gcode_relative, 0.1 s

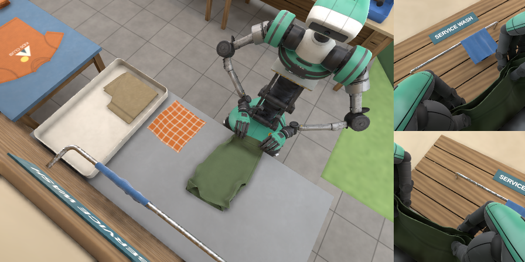R 543 -62 71, 75 35 -56, 52 21 83, 0, tips 16 45 121, 19 60 126, 3 58 125, -13 52 121, -28 54 109. L 535 55 69, 76 -34 -55, -51 21 -83, 0, tips 16 -37 126, 22 -53 126, 3 -51 127, -12 -47 121, -28 -49 110. Base. Camera 1137 -59 1234, -37 -18 -91, -56 83 6

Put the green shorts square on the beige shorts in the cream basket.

T1 G91 G1 X9.6 Y0.1 Z13.8 A-0.1 B0.7 C0.0 S0.0
T2 G91 G1 X9.4 Y0.6 Z13.6 A0.1 B0.7 C-0.5 S0.0
